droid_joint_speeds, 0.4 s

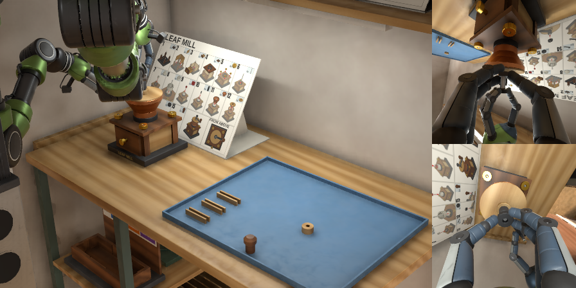R joints -49 47 66 -18 -80 -153, 557 271 238, -4 -2 -100, -95 -32 4, 18, tips 0 -17 144, 12 16 145, -12 19 146. L joints 38 -11 125 38 -62 -152, 496 326 198, 59 -57 -57, 70 71 0, 5, tips 0 13 145, 12 -7 146, -12 -11 146. Torso joints 713. Base. Camera -564 -1135 880, 64 64 -44, 70 -72 -3

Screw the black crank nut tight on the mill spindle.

[-0.07, 0.45, -0.88, -0.59, -0.78, 1.96, 0.98, 0.000, 0.000, 0.000, 0.000, 0.000, 0.000, 0.000, 0.000, 0.000, -0.01, 0.01, -0.01, -0.01, 0.00, 0.01, 1.00, 0.000, 0.000, 0.000, 0.000, 0.000, 0.000, 0.000, 0.000, 0.000, 0.000, 0.000, 0.000, 0.000]
